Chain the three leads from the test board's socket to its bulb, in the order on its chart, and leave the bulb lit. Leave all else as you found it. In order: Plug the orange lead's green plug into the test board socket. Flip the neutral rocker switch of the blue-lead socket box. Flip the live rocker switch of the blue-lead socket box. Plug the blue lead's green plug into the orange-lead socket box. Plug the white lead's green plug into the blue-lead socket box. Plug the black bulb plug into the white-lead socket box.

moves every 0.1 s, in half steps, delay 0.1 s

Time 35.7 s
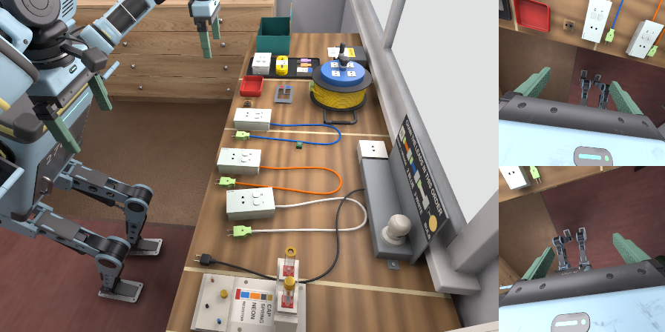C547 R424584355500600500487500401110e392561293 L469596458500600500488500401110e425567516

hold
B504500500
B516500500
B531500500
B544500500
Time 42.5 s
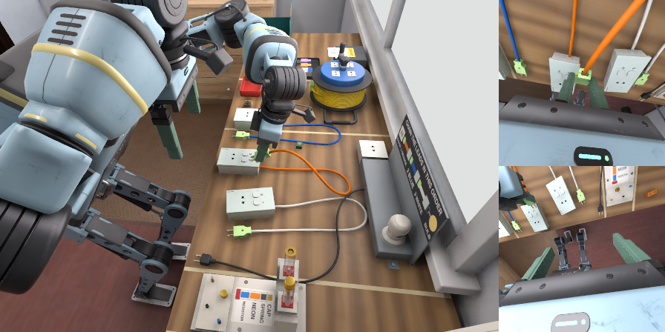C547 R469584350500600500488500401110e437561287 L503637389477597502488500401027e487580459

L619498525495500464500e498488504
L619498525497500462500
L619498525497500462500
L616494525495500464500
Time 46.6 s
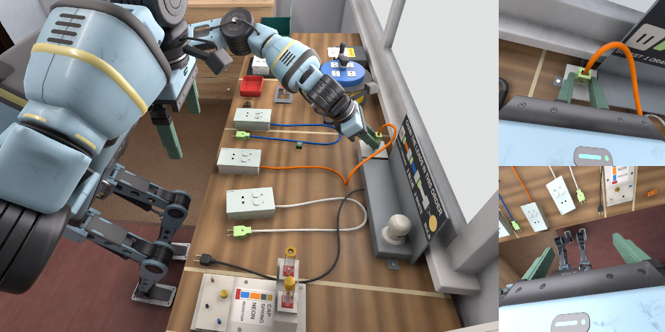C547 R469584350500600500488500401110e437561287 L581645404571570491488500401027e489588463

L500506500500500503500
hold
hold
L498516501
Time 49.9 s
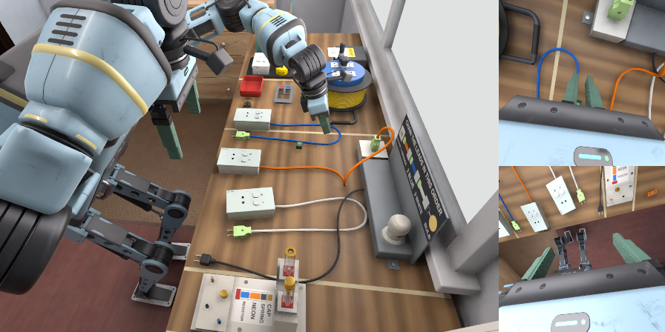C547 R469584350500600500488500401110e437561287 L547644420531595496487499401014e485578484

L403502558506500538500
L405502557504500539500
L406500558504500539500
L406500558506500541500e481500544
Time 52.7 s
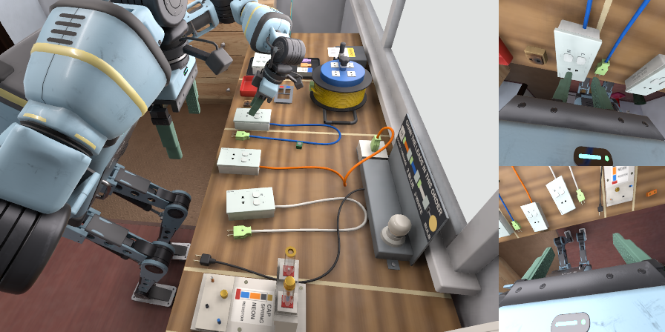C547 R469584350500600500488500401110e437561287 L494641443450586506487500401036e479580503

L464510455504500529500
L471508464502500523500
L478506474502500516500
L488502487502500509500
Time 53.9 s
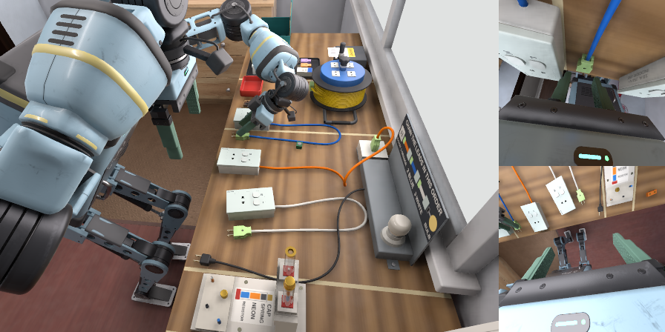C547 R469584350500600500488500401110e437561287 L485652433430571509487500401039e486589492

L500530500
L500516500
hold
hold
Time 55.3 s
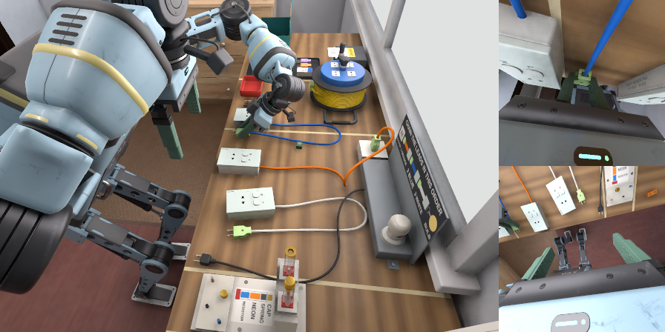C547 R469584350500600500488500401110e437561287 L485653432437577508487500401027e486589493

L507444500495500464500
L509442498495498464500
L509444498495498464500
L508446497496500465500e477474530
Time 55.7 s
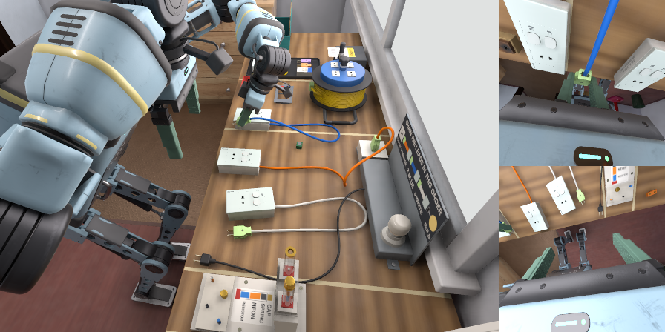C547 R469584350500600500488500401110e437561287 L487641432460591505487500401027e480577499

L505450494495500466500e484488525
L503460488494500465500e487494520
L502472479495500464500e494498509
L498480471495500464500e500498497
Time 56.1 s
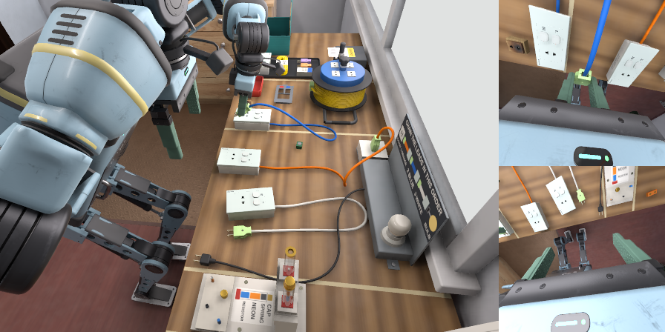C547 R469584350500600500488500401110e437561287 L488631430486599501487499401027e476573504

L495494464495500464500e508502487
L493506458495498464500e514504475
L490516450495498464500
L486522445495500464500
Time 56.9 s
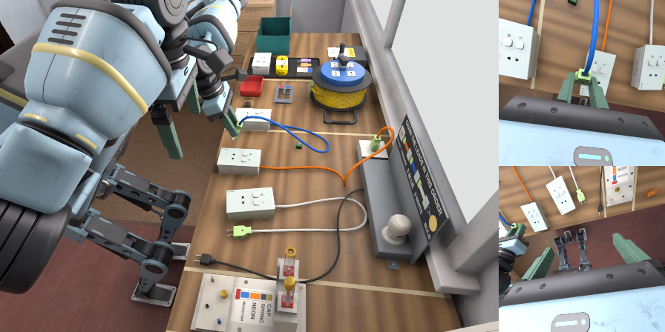C547 R469584350500600500488500401110e437561287 L484635409540591494488499401027e481570488

L489518456497500472500
L492510469497500480500
L494506485499500488500
hold
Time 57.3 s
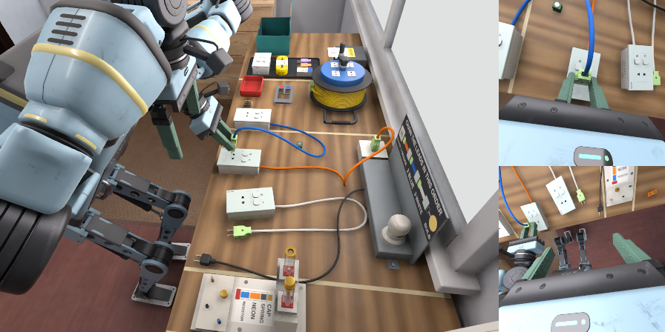C547 R469584350500600500488500401110e437561287 L481639401556582492488498401027e484571473

hold
hold
L502506496500498500500
L501512494
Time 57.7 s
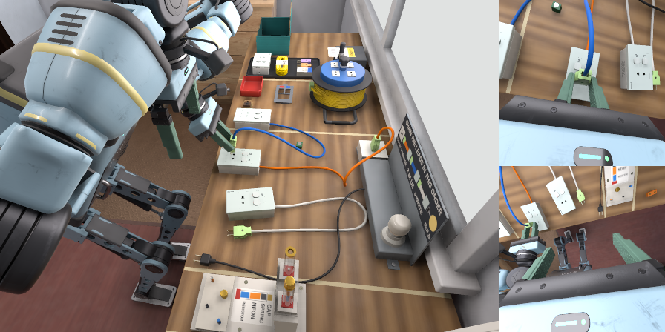C547 R469584350500600500488500401110e437561287 L481639401557582492488498401027e484571471

L499514496
L502512499
L500508500
L500506500
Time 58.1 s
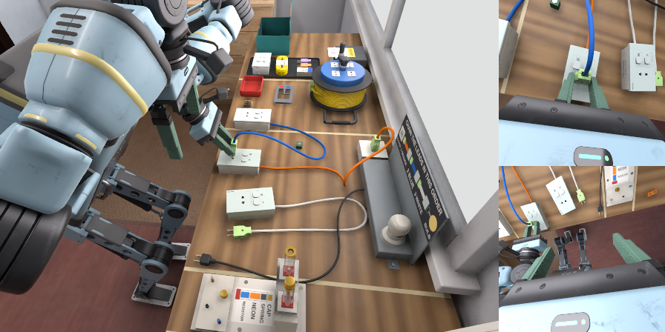C547 R469584350500600500488500401110e437561287 L482642400557582492489498401027e485572469

L500504503
L501504504
L502504506
L503506508
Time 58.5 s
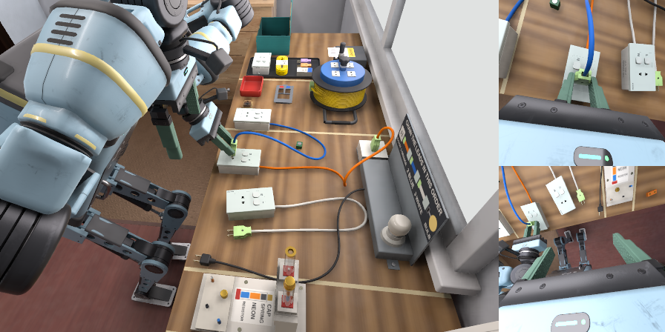C547 R469584350500600500488500401110e437561287 L482642400557582492488498401027e485573470

L505504506500500497500
L506504505
L508504504501500494500
L507506502500498490500
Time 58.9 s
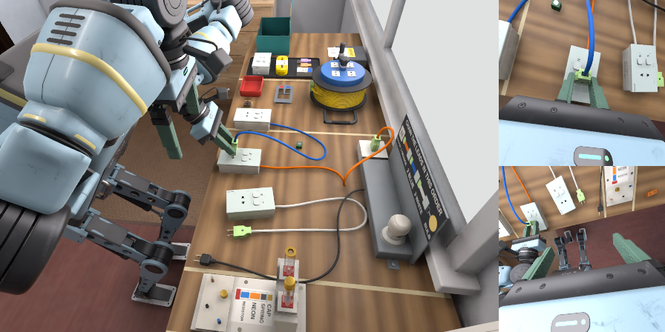C547 R469584350500600500488500401110e437561287 L482642401558581492488498401027e485573471

L503506500499498486500
L497504500498500484500
L494504499498502484500
L493504500498500487500
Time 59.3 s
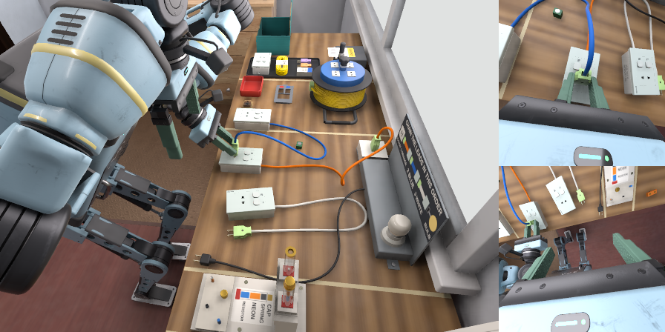C547 R469584350500600500488500401110e437561287 L483643401567574491489498401027e485573467

L494504499498500494500
hold
hold
L500510500501500502500
L500518500
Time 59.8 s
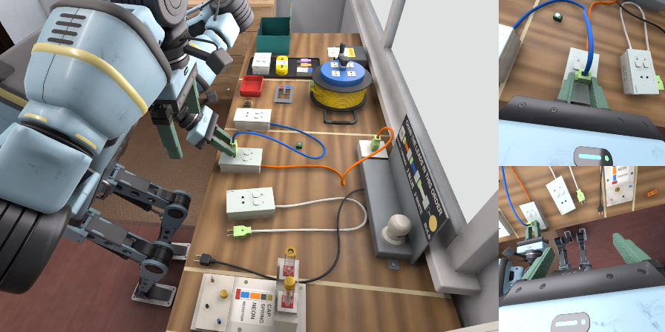C547 R469584350500600500488500401110e437561287 L482643401570570490488498401027e485573464

L500522500
L500524500
L500528500
L501528502
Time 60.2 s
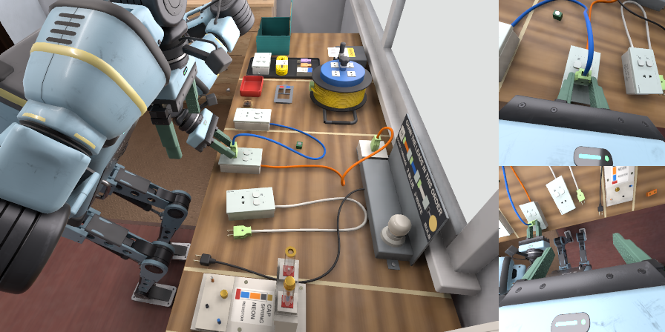C547 R468584350500600500488500401110e437561287 L482646401571570490489498401027e485574462

L501528502
L501526502
L500518500
L500508500
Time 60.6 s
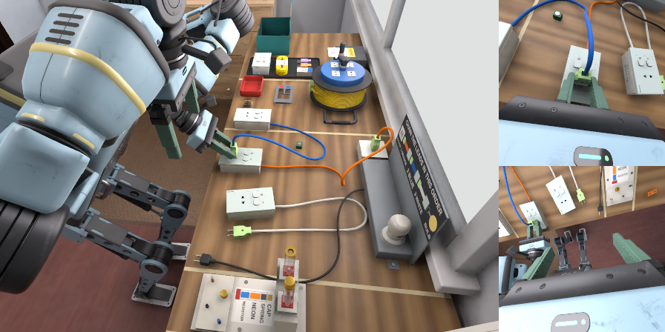C547 R468584350500600500488500401110e437561287 L482646401572568490489498401027e485575462

L500504500
L500500500
hold
hold
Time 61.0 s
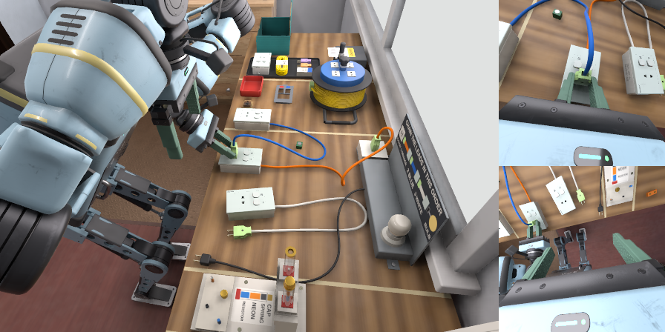C547 R469584350500600500488500401110e437561287 L482646401571570490489498401027e485575463

L500500500500500500515
hold
hold
hold
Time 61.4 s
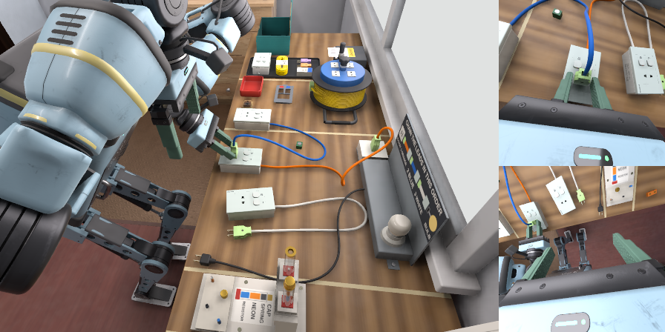C547 R469584350500600500488500401110e437561287 L482646401570570490489498401041e485575463

L498498501501500502500
L491492502501500512500
L486484501503500520500
L478476501503500528500e495480536
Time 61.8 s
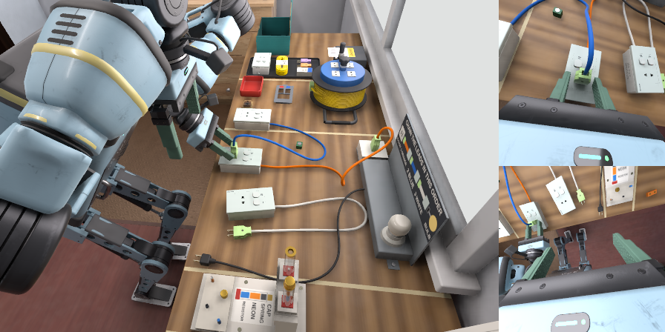C547 R469584350500600500488500401110e437561287 L481645401568573491489498401042e485574464

L474470502504500535518
L477464502503500538500
L483462500503502538500
L486460501503502538500
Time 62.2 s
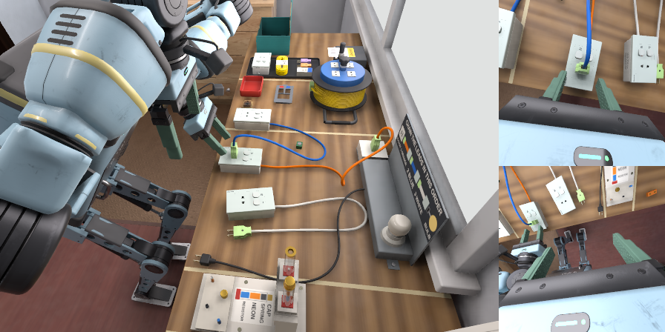C547 R469584350500600500488500401110e437561287 L476639402548587493489498401060e484571472

L488458501503500538500
L490456500504500539500
L490456500505500536500
L491464502504500529500
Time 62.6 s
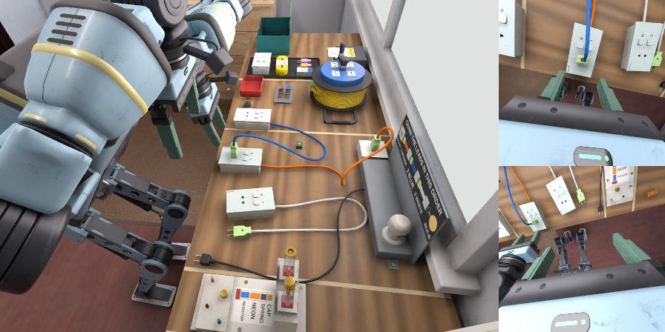C547 R469584350500600500488500401110e437561287 L474629402522598495488498401060e484572479

L493474500503500520500
L497486500501500512500
hold
L500502500
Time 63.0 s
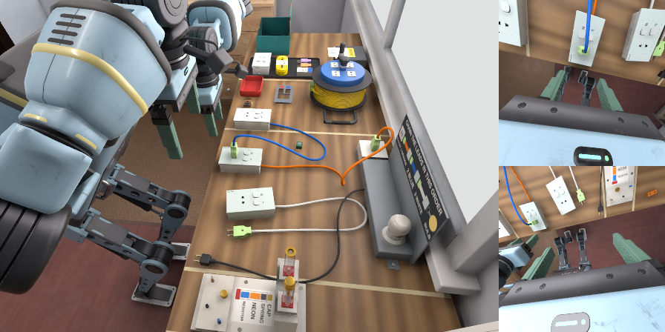C547 R469584350500600500488500401110e437561287 L472623402505600498489498401060e484573479

hold
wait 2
B499499500
B498496500
B498491500
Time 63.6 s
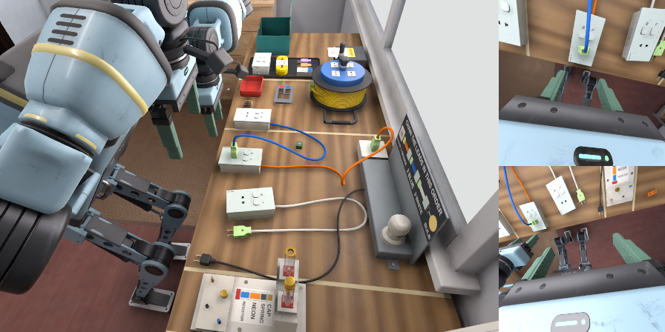C547 R469584350500600500488500401110e437561287 L472623402505600498489498401060e484573479

B497486500
B495481500
B494478500
B493474500
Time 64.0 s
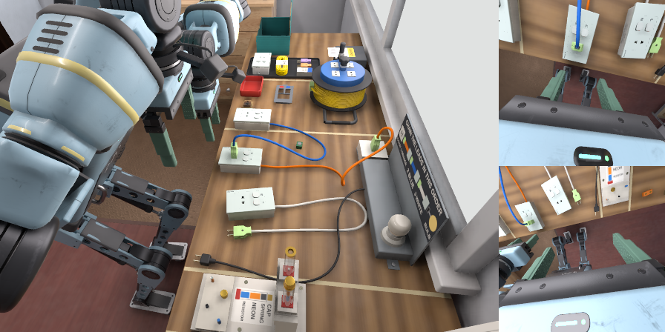C547 R467584345500600500488500401110e434561282 L470623397505600498489498401060e482573474

B492471500
B492468500
B491466499
B491464499
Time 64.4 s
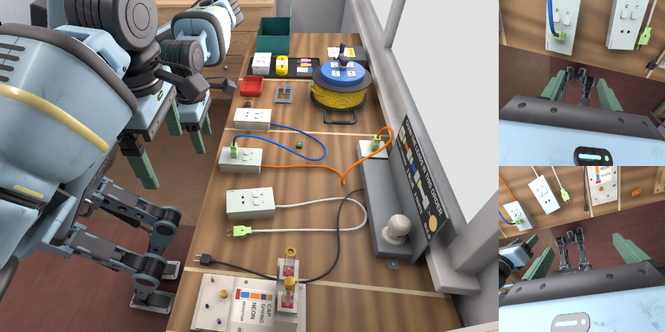C547 R462584333500600500488500401110e430561270 L465623385505600498489498401060e477573462

B490463500
B490462500
B490463500
B491463500
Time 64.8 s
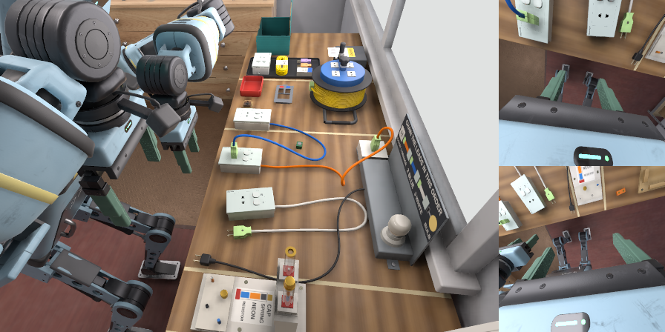C547 R455584317500600500487500401110e423561254 L459623369505600498489498401060e471573447

B491465500
B492467500
B492470500
B493472500
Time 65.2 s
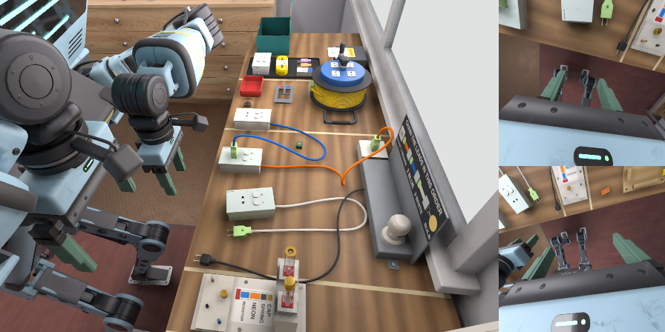C547 R449584302500600500487500401110e417561240 L453623354505600498489498401060e465573432

B493476499
B494480500
B496484500
B497488500
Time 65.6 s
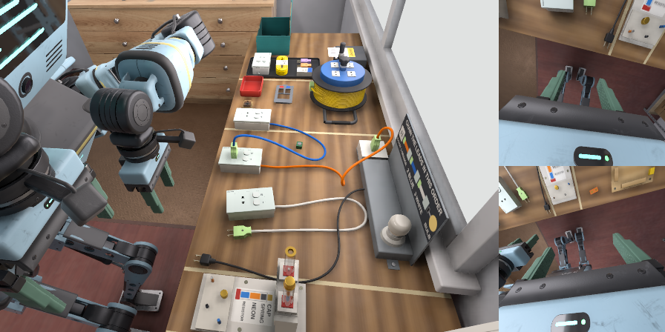C547 R445584292500600500487500401110e413561229 L449623344505600498488498401060e461573421

B498493500
hold
hold
hold
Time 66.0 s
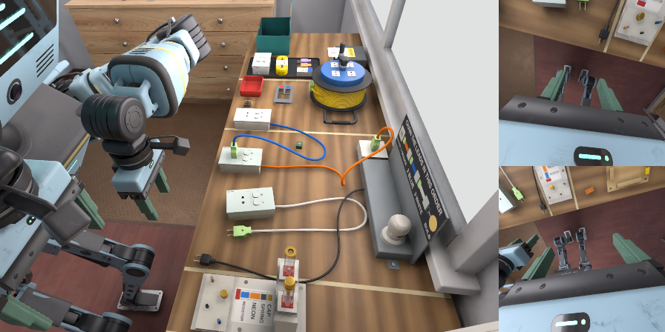C547 R444584288500600500487500401110e412561226 L447623341505600498488498401060e459573418

L500500500
hold
hold
hold
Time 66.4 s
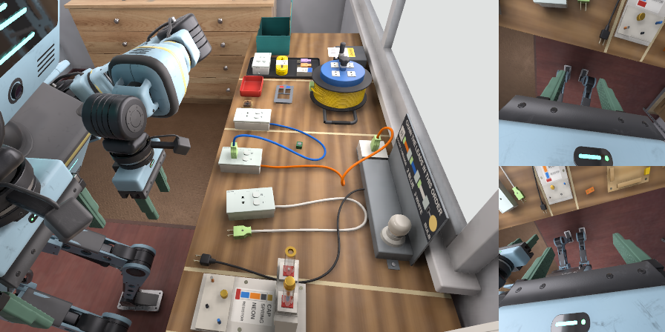C547 R444584289500600500487500401110e412561226 L448623341505600498488498401060e460573418

L516508501500498510476
L531518502500496520500
L544528502500494527500
L552530503502494533500
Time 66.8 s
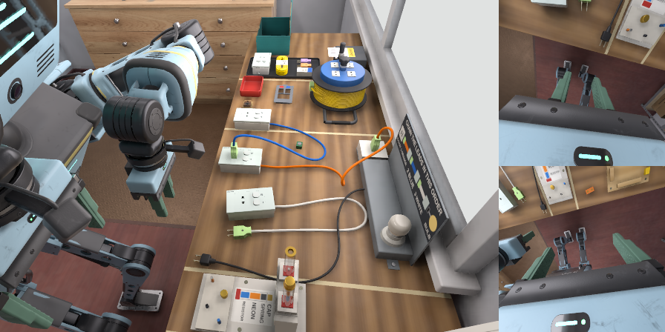C547 R444584289500600500487500401110e412561226 L452626341495600498491497400036e461577419

L557532502502494536500
L558532501502494536500
L558532501502494536500
L558530501501494534500
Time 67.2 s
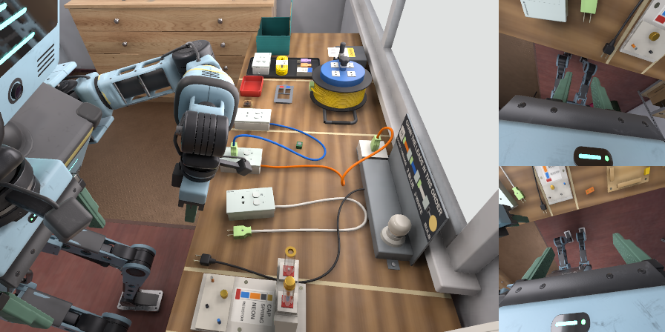C547 R444584289500600500487500401110e412561226 L464633342468595499496497400036e464588418

L558530501501492534500e507536470
L558528501501492534500
L556526501502494533500
L553526500503494530500e502528433
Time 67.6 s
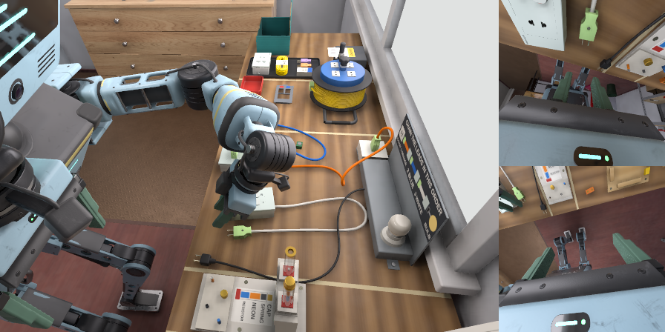C547 R444584289500600500487500401110e412561226 L477639342444583497502498400036e466597411

L546524501502494526500e500514430
L537516500501496522500e493506430
L523508500e494502455
Le498498484
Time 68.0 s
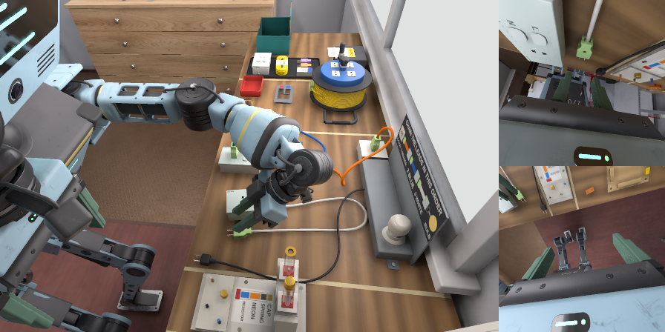C547 R444584289500600500487500401110e412561226 L485644342429571496505500400036e466601396

L501500502500500500500
hold
hold
L498520504500498500503
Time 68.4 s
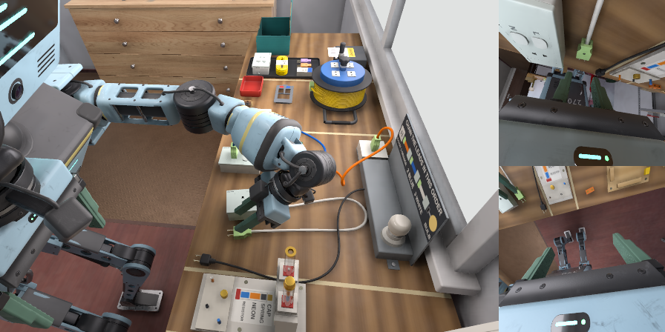C547 R444584289500600500487500401110e412561226 L486644342429570496505500400036e465601394

L499540508
L500552507
L501548502
L500540500
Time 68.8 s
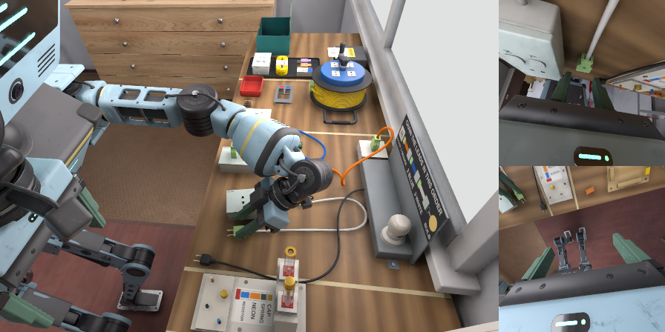C547 R444584289500600500487500401110e412561226 L486652343429570495506500400039e466605395

L500530500
L500516500
hold
hold
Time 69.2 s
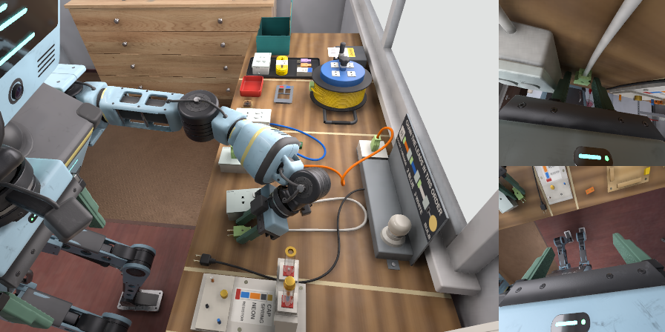C547 R444584289500600500487500401110e412561226 L486658343429570495506500400039e465608395

L500500500502500499461
hold
hold
hold
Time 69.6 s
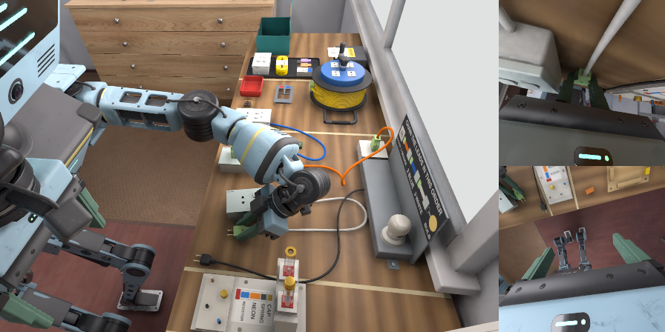C547 R444584289500600500487500401110e412561226 L486658343429571496506500400027e465608395

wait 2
L500476500498502491500
L503450500498502481500
L505428504498502471500e504428545
L502416509499504466500e498416551
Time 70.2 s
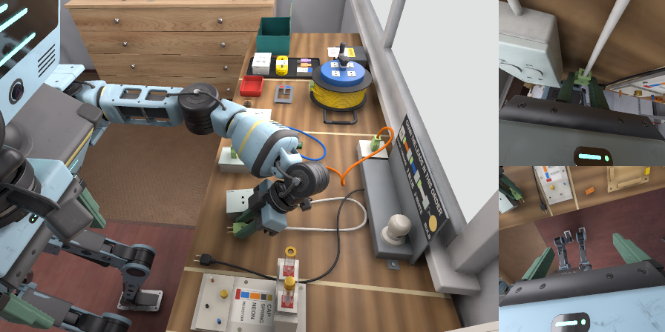C547 R444584289500600500487500401110e412561226 L486652343435575496505499400027e466603399

L492414526498504464500e493418573
L479422546498502467500e484428592
L471430564498502471500
L463440578500504473500
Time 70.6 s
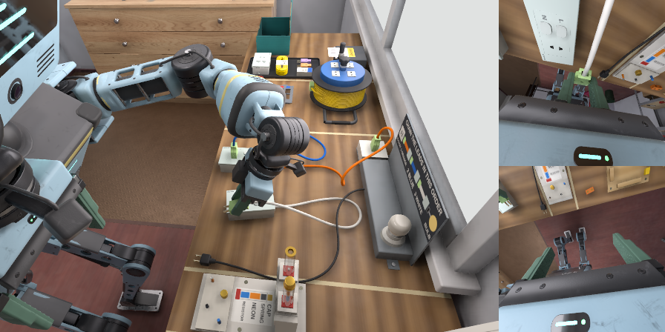C547 R444584289500600500487500401110e412561226 L485635349456590497502497400027e464586414

L467452585500504473500
L475460594498504471500
L486472601500504473500e447480605
L494482605501504472500e441490602
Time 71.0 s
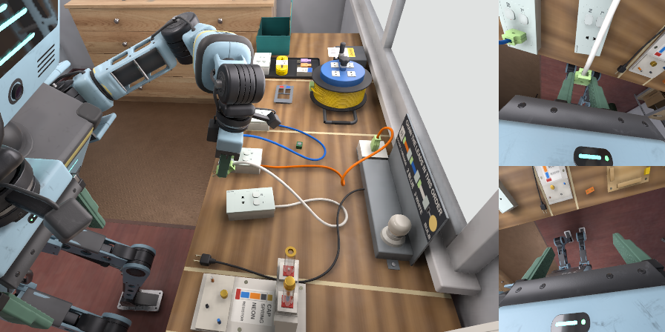C547 R444584289500600500487500401110e412561226 L478624367477597496499496400027e456578438

L501490604501502472500e439504596
L508496607500502473500e436516591
L510498610500504473500e430528590
L511498607500504473500e429534581
